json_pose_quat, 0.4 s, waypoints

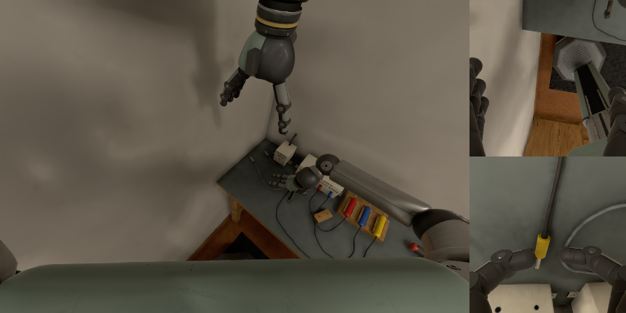R 473 -287 25, 27 -4 -96, 48 87 10, 21, tips 0 -21 129, 23 103 129, 0 19 131, -23 100 131. L 423 -55 534, 6 8 -99, -65 -75 -10, 126, tips 0 76 145, 23 -74 147, 0 -74 147, -23 -74 147. Base. Camera 129 -4 751, 61 -1 -80, -2 -100 0
{"right": {"position": [0.473, -0.287, 0.025], "rotation": [0.137, 0.251, 0.958, 0.014], "gripper": 0.021, "thumb": [0.000, -0.021, 0.129], "index": [0.023, 0.103, 0.129], "middle": [0.000, 0.019, 0.131], "ring": [-0.023, 0.100, 0.131]}, "left": {"position": [0.423, -0.055, 0.534], "rotation": [0.049, -0.936, 0.350, -0.012], "gripper": 0.126, "thumb": [0.000, 0.076, 0.145], "index": [0.023, -0.074, 0.147], "middle": [0.000, -0.074, 0.147], "ring": [-0.023, -0.074, 0.147]}, "base": [0.000, 0.000, 0.000]}

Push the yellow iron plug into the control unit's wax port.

{"right": {"position": [0.477, -0.288, 0.002], "rotation": [0.075, 0.252, 0.965, 0.001], "thumb": [0.000, -0.020, 0.128], "middle": [0.000, 0.019, 0.130], "ring": [-0.023, 0.103, 0.128]}, "left": {"position": [0.422, -0.055, 0.535]}}
